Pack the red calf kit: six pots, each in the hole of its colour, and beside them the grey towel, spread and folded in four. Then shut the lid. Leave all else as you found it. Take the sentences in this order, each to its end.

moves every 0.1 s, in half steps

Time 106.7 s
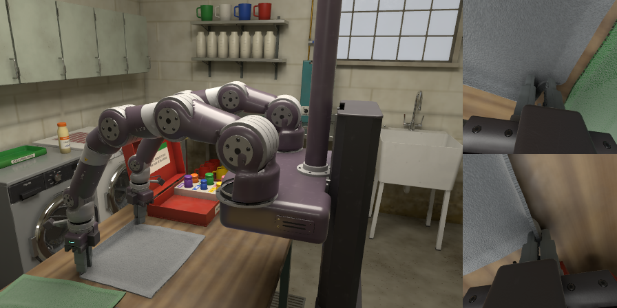C517 R416654529493600501418494557023e463541519 L393653462494600503486502401032e437541442

R502498500500500500538 L504500498500498500529
hold
hold
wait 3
R502490498 L502484500500498500500
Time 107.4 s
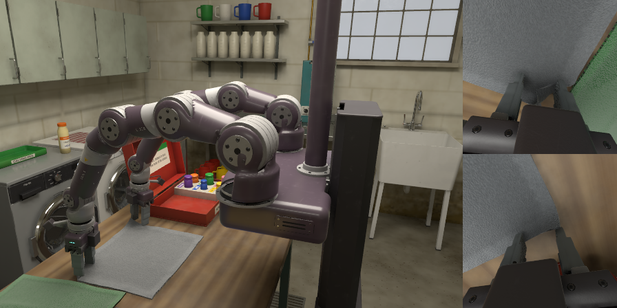C517 R416654529494600501418494557046e463541519 L393653462494600503487502401046e437541442

R504474498 L502458500502494500500
R504460500 L506440496502488502500
R508454498500502502500 L516438492502482500500
R514452496 L524446488502476498500
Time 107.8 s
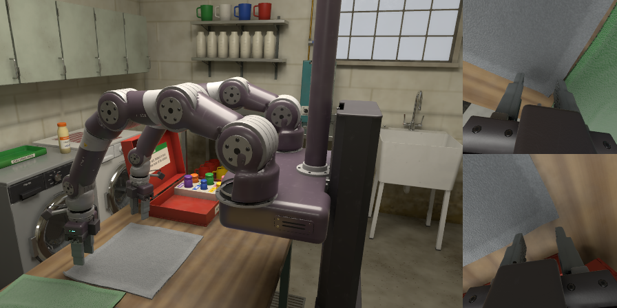C517 R416646529493600501418493557046e464533519 L394642461493600504496503400046e438530442

R520452494502498500500 L530456484500470498500
R528452492502494498500 L534460484500468498500
R540456490500492496500 L538462482502468496500
R546454488500492498500 L540462480502466496500
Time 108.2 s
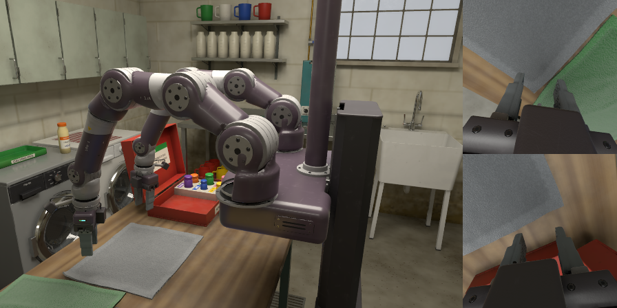C517 R422636527493600502416493554046e467521517 L401633458494600503519504402046e442518440

R550454488500492498500 L540464482500468498500
R552456488500492496500 L540464482500468496500
R550458488498492496500 L538462482500468496500
R550456486498490496500 L538462480500466496500
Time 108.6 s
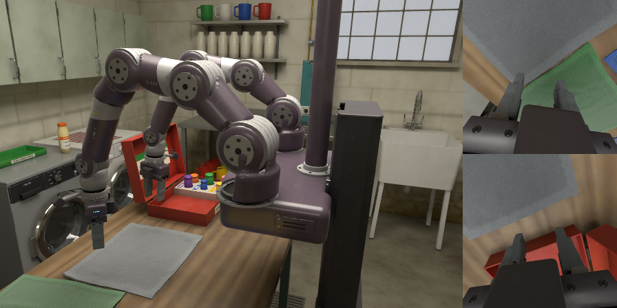C517 R431628525494600502413494550046e473508516 L409626454495600503541505409046e446508438

R550454488500490496500 L540464480500466496500
R552456488500492496500 L540462482500468498500
R552456486500492496500 L538462482500468498500
R550456486500492496500 L540464482500468496500
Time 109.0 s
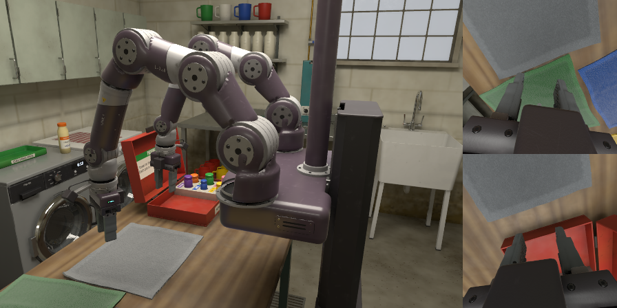C517 R443616522496600501410496543046e480497514 L418617449496600502565504424046e452499435

R550456488500492496500 L538464482500468496500
R550456488500492498500 L538462482500468498500
R550456486500492498500 L538462480500468498500
R546460488498492496500 L540464480500468496500
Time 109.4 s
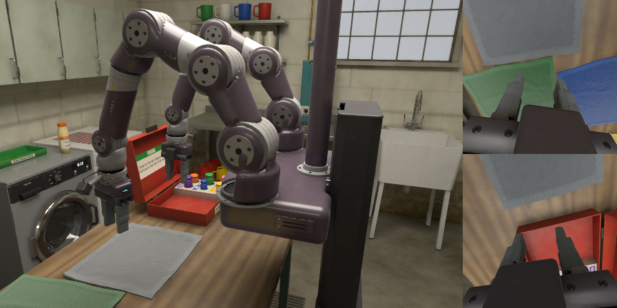C517 R454607519497600501407497537046e490487512 L426609445497600502582503443046e459490431

R540466490498492496500 L540464482498468496500
R532472492500494498500 L536466482498468498500
R524478494500496498500 L532468484500472498500
R516486496 L524476488500480498500
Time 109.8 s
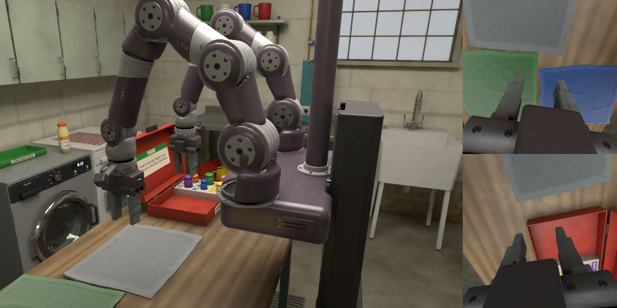C517 R461601518499600500406499533046e497481510 L433602441499600501592502462046e466483428

R508492498
L504498500
hold
L502498500500500500500
